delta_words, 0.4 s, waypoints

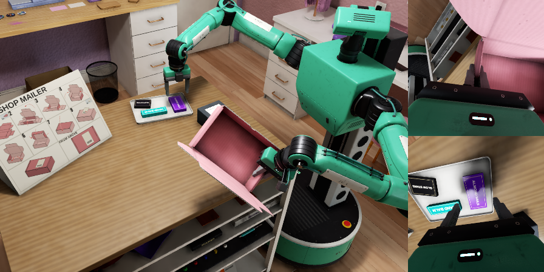R -92 918 1406, 0 100 0, 95 0 32, 80. L 202 847 823, -44 83 36, -80 -54 27, 9. Base. Camera 1864, 2 64 77, 100 -3 0

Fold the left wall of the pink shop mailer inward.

R near 1 L left 9 down 1 away 20 tipnear 10 cw 7 tipleft 2 close 1 B500500500
